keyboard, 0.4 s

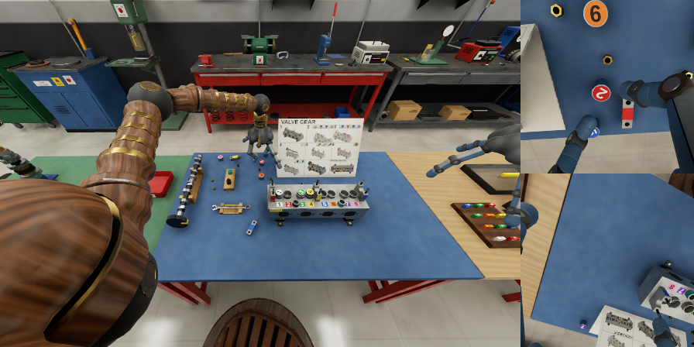R 639 390 339, 0 100 0, -94 0 35, 195, tips 0 -110 179, 146 0 157, 0 109 179, -146 0 157. L -1 615 734, 0 100 0, -76 -1 -65, 46, tips 0 33 179, 146 0 157, 0 -33 179, -146 0 158. Base. Head 20 46. Camera 693, 0 72 69, 100 0 0

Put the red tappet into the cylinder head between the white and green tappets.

L> d7 f28 w3 k2 l2
